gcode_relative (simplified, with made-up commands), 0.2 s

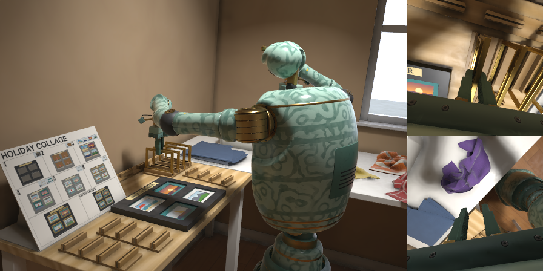R 322 -370 305, -1 1 -100, -96 29 1, 26. L 647 127 111, 2 -1 -100, 34 -94 2, 12. Base. Camera -608 1219 605, 65 -72 -24, -73 -68 6

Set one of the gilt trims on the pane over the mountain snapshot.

T2 G91 G1 X-15.2 Y10.4 Z19.4 A-2.5 B-0.2 C-5.9 S0.0
